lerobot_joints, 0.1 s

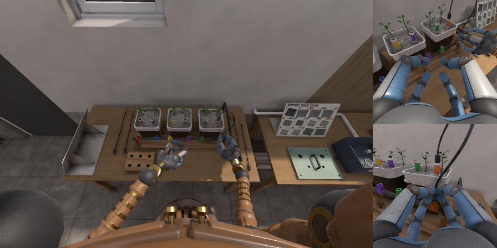R joints 14 -10 5 66 128 -51 -6, 609 -247 159, 94 33 3, 26 -69 -67, 6, tips 0 -11 177, 13 3 178, 4 14 174, -13 -4 174. L joints -43 -33 12 117 12 -23 128, 481 37 247, 72 -50 -49, -13 -78 61, 41, tips 0 30 179, 30 0 179, 0 -30 179, -31 0 179. Torso joints 617. Base. Head 0 57. Camera 101 2 1116, 54 0 -84, 0 -100 0
{"right_j1.pos": 14.2, "right_j2.pos": -10.4, "right_j3.pos": 4.5, "right_j4.pos": 66.4, "right_j5.pos": 127.7, "right_j6.pos": -50.7, "right_j7.pos": -6.0, "right_grip.pos": 3, "right_thumb_x.pos": 0.0, "right_thumb_y.pos": -11.1, "right_thumb_z.pos": 176.6, "right_index_x.pos": 13.1, "right_index_y.pos": 2.5, "right_index_z.pos": 177.8, "right_middle_x.pos": 4.3, "right_middle_y.pos": 14.1, "right_middle_z.pos": 174.1, "right_ring_x.pos": -12.7, "right_ring_y.pos": -4.3, "right_ring_z.pos": 173.9, "left_j1.pos": -42.8, "left_j2.pos": -33.1, "left_j3.pos": 11.8, "left_j4.pos": 116.8, "left_j5.pos": 12.3, "left_j6.pos": -23.5, "left_j7.pos": 127.5, "left_grip.pos": 21, "left_thumb_x.pos": 0.0, "left_thumb_y.pos": 30.2, "left_thumb_z.pos": 178.7, "left_index_x.pos": 30.2, "left_index_y.pos": -0.2, "left_index_z.pos": 179.1, "left_middle_x.pos": 0.2, "left_middle_y.pos": -30.0, "left_middle_z.pos": 178.9, "left_ring_x.pos": -30.7, "left_ring_y.pos": -0.3, "left_ring_z.pos": 179.1, "t1.pos": 617.4, "forward.pos": 0.0, "left.pos": 0.0, "turn_left.pos": 0.0, "pan.pos": 0.0, "tilt.pos": 57.2}

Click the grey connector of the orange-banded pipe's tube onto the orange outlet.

{"right_j1.pos": 14.2, "right_j2.pos": -10.7, "right_j3.pos": 4.8, "right_j4.pos": 66.3, "right_j5.pos": 127.1, "right_j6.pos": -50.2, "right_j7.pos": -5.6, "right_grip.pos": 0, "right_thumb_x.pos": 0.0, "right_thumb_y.pos": 13.2, "right_thumb_z.pos": 158.8, "right_index_x.pos": -24.2, "right_index_y.pos": 0.1, "right_index_z.pos": 148.4, "right_middle_x.pos": 0.4, "right_middle_y.pos": -14.8, "right_middle_z.pos": 152.3, "right_ring_x.pos": 15.4, "right_ring_y.pos": -0.2, "right_ring_z.pos": 152.2, "left_j1.pos": -42.7, "left_j2.pos": -33.1, "left_j3.pos": 11.8, "left_j4.pos": 117.0, "left_j5.pos": 12.2, "left_j6.pos": -23.7, "left_j7.pos": 127.6, "left_grip.pos": 21, "left_thumb_x.pos": 0.0, "left_thumb_y.pos": 30.1, "left_thumb_z.pos": 178.6, "left_index_x.pos": 30.1, "left_index_y.pos": -0.2, "left_index_z.pos": 179.2, "left_middle_x.pos": 0.2, "left_middle_y.pos": -29.9, "left_middle_z.pos": 178.9, "left_ring_x.pos": -30.7, "left_ring_y.pos": -0.2, "left_ring_z.pos": 179.3, "t1.pos": 616.7, "forward.pos": 0.0, "left.pos": 0.0, "turn_left.pos": 0.0, "pan.pos": 0.0, "tilt.pos": 57.3}
